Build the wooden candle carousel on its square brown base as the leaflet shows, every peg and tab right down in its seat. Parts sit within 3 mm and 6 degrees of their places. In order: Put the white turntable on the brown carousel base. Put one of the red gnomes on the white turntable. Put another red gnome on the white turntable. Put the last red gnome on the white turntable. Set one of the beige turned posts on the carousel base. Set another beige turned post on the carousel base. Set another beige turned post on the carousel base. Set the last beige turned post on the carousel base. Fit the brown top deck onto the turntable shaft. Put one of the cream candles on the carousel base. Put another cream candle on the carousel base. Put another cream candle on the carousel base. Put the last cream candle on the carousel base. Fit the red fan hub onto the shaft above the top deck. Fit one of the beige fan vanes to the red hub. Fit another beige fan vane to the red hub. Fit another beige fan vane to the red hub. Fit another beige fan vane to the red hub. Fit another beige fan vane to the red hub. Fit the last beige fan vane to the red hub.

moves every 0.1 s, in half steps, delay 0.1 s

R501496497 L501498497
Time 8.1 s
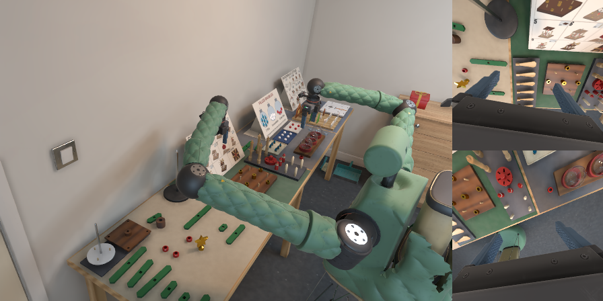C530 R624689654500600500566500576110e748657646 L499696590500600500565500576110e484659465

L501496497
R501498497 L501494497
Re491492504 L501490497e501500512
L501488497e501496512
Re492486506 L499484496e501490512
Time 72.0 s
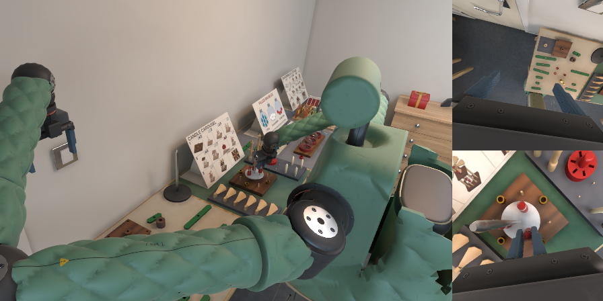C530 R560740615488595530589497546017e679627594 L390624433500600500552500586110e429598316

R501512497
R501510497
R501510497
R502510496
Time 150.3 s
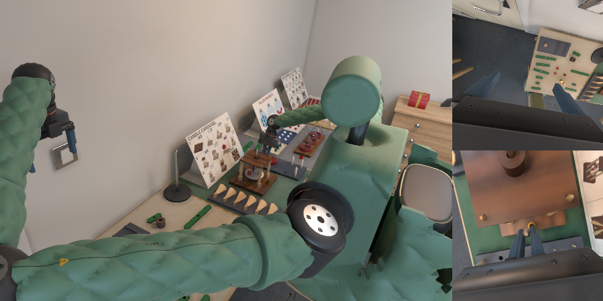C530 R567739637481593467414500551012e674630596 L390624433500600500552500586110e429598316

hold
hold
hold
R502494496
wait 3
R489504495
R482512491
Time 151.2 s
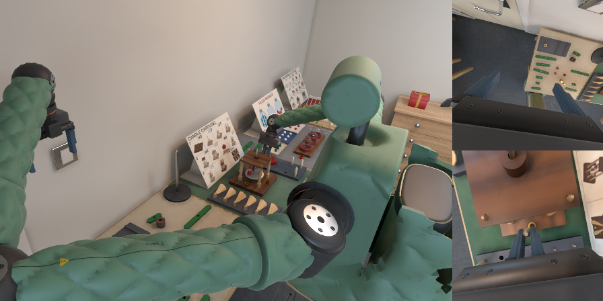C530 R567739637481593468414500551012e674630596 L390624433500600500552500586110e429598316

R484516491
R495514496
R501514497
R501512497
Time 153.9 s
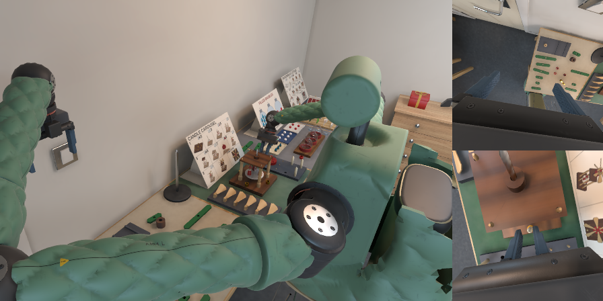C530 R565731636480593468414500551022e676628595 L390624433500600500552500586110e429598316

R502442499
R502452499
R509466496500496500500
R523482494500492500508
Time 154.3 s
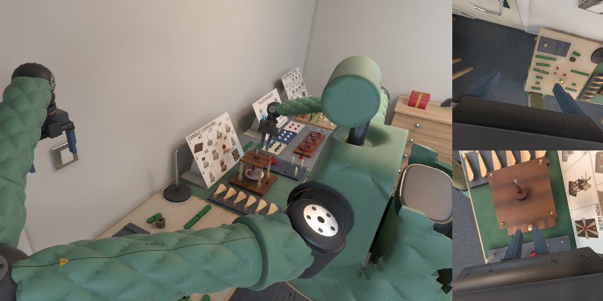C530 R565720636480593468414500551022e678624594 L390624433500600500552500586110e429598316

R539494493500488500500
R553504492500482500500e511498495
R574512490500476500500e519496489 Le496496512
R590518489500472500500
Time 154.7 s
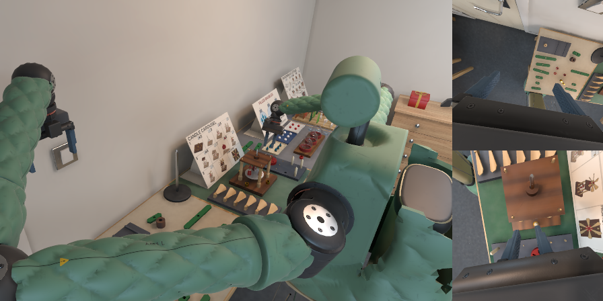C530 R572719635483593466410500544030e682620592 L390624433500600500552500586110e429599316

R603524487500470500500
R606530488502470499500
R601530488502470499500
R590526489500472500500
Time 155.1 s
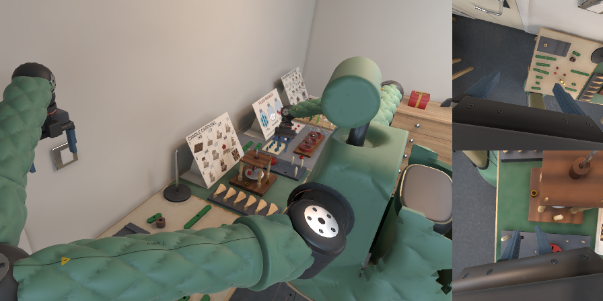C530 R592724633491593464403499524030e689615587 L391624433500600500552500586110e429598316

R578526490499476498500
R568524492500480500500
R553522492502484499500
R543522495502488499500
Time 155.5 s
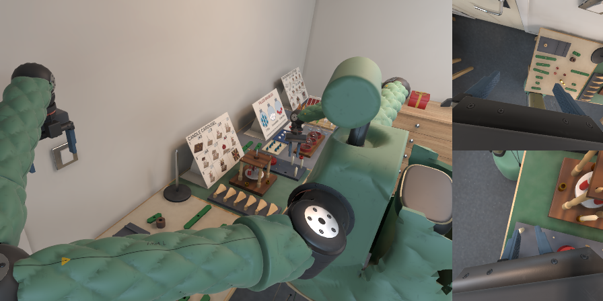C530 R608730632497593462400499507030e692610584 L390624433500600500552500586110e429598316

R524528496
R509532496500498500500
R502530496
R501522497
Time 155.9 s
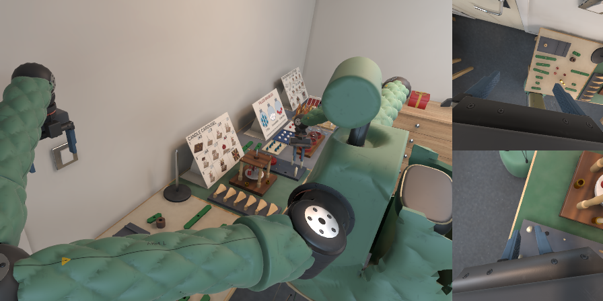C530 R614737631499593463400500501030e692611584 L390624433500600500552500586110e429598316

R501510497
hold
R501496497
hold
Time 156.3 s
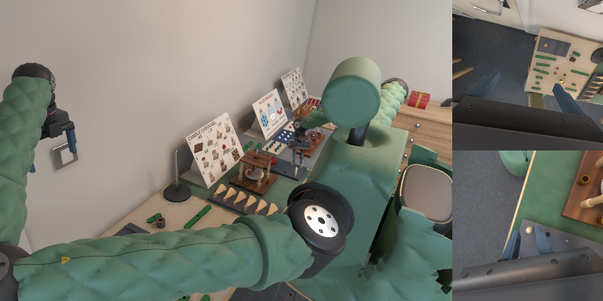C530 R614740631499593463400500501030e691612585 L390624433500600500552500586110e429598316

hold
hold
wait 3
R502510499
R502526499
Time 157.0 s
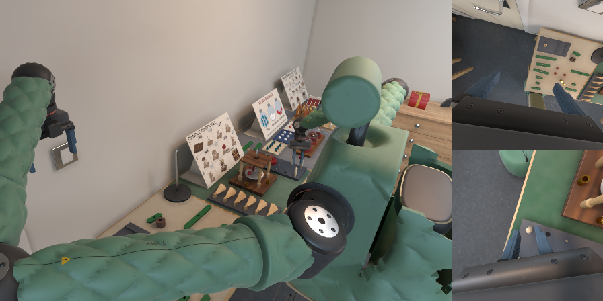C530 R614740631499593463400500501030e691612585 L390624433500600500552500586110e429598316

R502536499
R500534500
R501530497
R501526497
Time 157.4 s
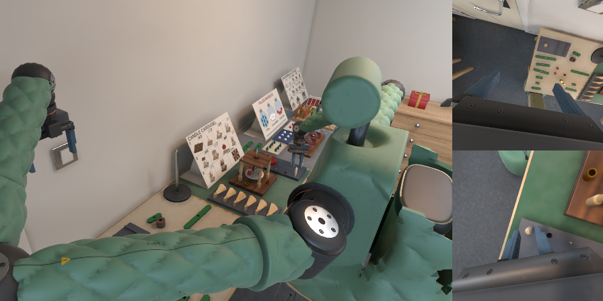C530 R614747632499593462400500501030e688615587 L390624433500600500552500586110e429598316

R502520499
R501514497
R501506497
hold
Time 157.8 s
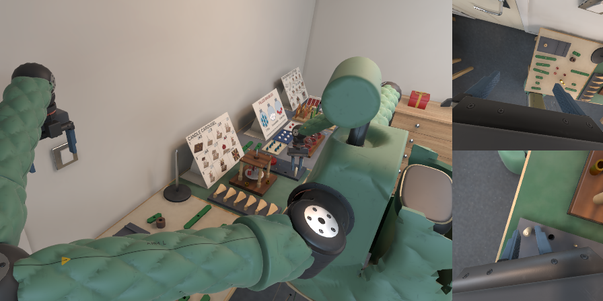C530 R614752632499593463400500501030e687618589 L390624433500600500552500586110e429598316

hold
R501496497500500500470
hold
hold
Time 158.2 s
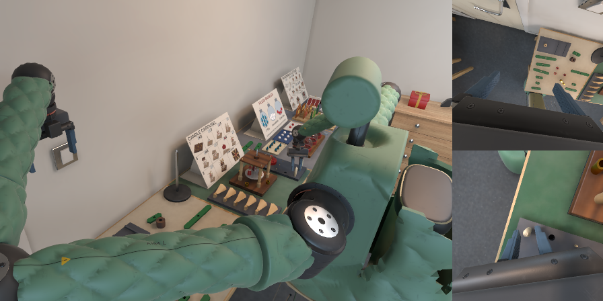C530 R614753632499593462400500501016e686618589 L390624433500600500552500586110e429598316

hold
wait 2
R501488497
R501480497
R501476497
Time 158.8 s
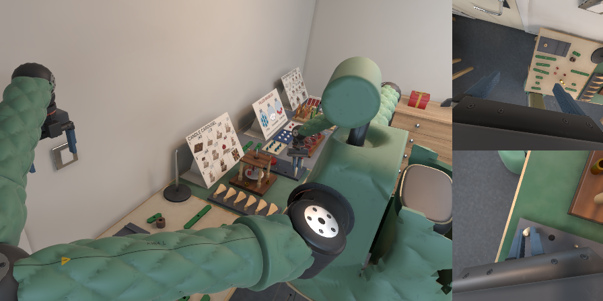C530 R614752631499593462400500501012e686618589 L390624433500600500552500586110e429598316

R502472499
R502456499e510494493
R499438498e518492487
R489416495500496500500e519482485
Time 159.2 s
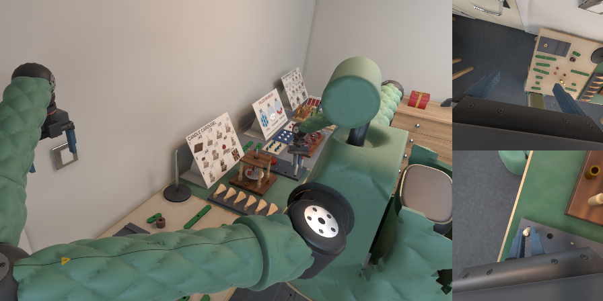C530 R614746632500593463400500501012e689615587 L390624433500600500552500586110e429598316

R478402496500492500500e512482489
R457398494499486498500e502498499
R436404496500480500500
R421416494500476500500
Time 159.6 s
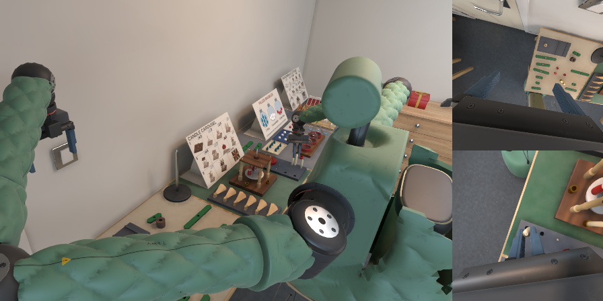C530 R609728631502593463400500496012e693610584 L390624433500600500552500586110e429598316

R412424495500474500500
R407436492497472499500
R403442494498472501500
R398448493500470500500
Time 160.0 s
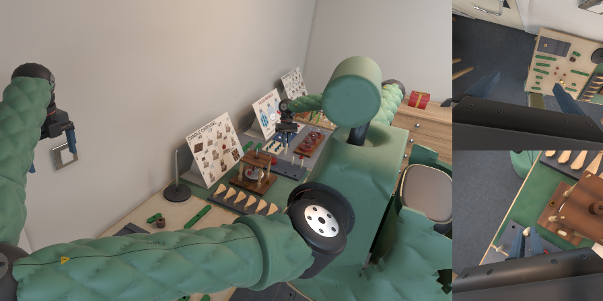C530 R592713631508593464403500478012e688615588 L390624433500600500552500586110e429598316

R395454492500470500500
R392460492500470500500
R391466493500470500500
R396476494500472500500
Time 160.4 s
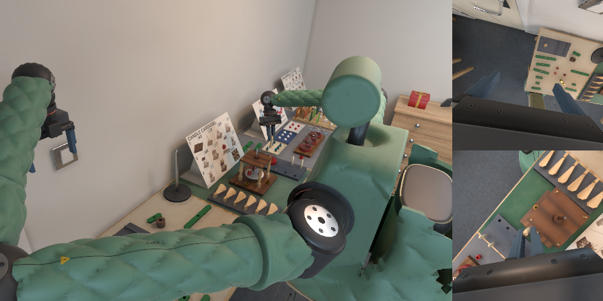C530 R570703630516593466410500457012e674627596 L390624433500600500552500586110e429598316

R399484495500472500500
R411492494500474500500
R423500495501478502500
R438508494501480502500
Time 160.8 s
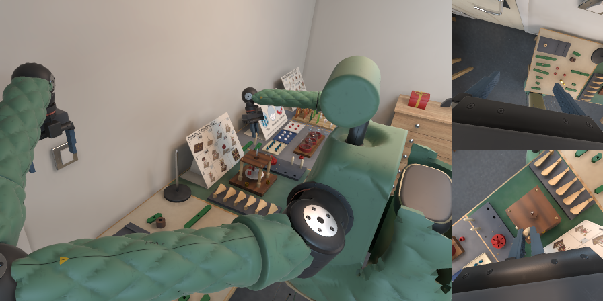C530 R549700630522592469420500440012e656638603 L390624433500600500552500586110e429598316

R449514494501484502500
R462524495500490500500e442528511
R473534497502494499500e452522509
R486548497
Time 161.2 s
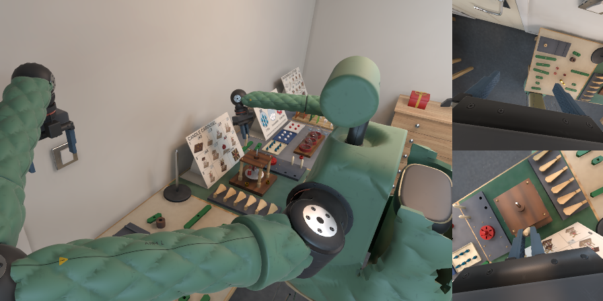C530 R538704629525593472427499431012e645644606 L390624433500600500552500586110e429597315

R495560496
R501578497
R502586499
R502584499
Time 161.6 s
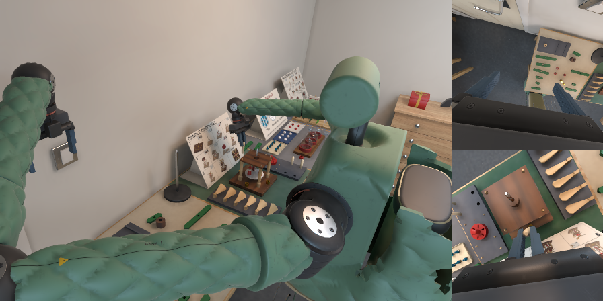C530 R535717629526593473428500430012e641648606 L390624433500600500552500586110e429598315

R501576497
R501560497
R501548497
R501534497
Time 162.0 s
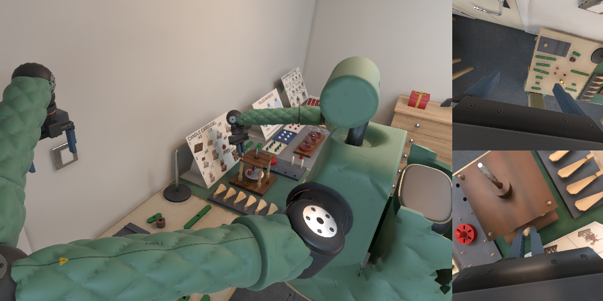C530 R536734629526593473428500430012e639654605 L390624433500600500552500586110e429598315

R501524497
R502512496
hold
R501496497
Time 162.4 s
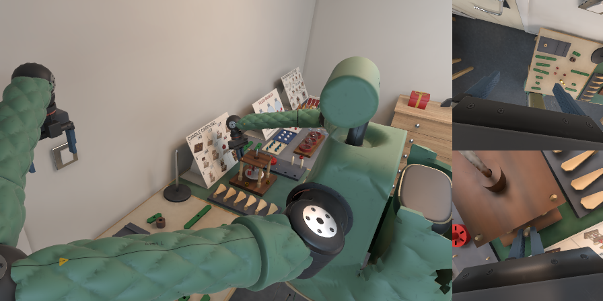C530 R536739629526593473428500431012e638655605 L390624433500600500552500586110e429598315

hold
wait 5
R500506500
R500516500
R500518500
